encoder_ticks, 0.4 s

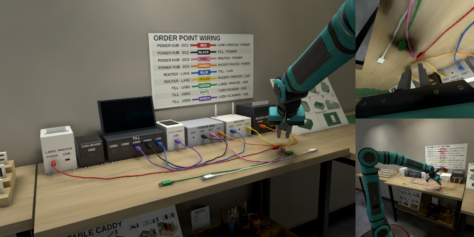R joints 21 -1 116 -13 32 22, 684 -266 67, 48 -31 -82, 55 83 1, 19. Camera -97 413 330, 93 -32 -19, -34 -94 -5
2285,2031,3364,1897,2410,2298,19

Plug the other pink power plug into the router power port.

2285,2040,3374,1880,2394,2312,19
